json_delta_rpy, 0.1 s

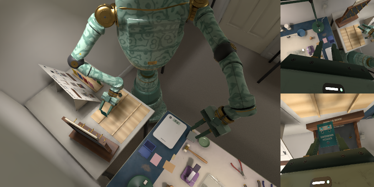R 333 -348 132, 61 -54 -57, 64 77 -4, 55. L 643 98 482, 14 -57 -81, -97 -23 0, 30. Base. Camera 817 -158 1156, -50 6 -87, 12 99 0

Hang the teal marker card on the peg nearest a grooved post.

{"right": {"position": {"x": 21.0, "y": 8.6, "z": -3.6}, "rotation": {"roll": 0.1, "pitch": -0.1, "yaw": 0.6}, "grip": 0.48}}
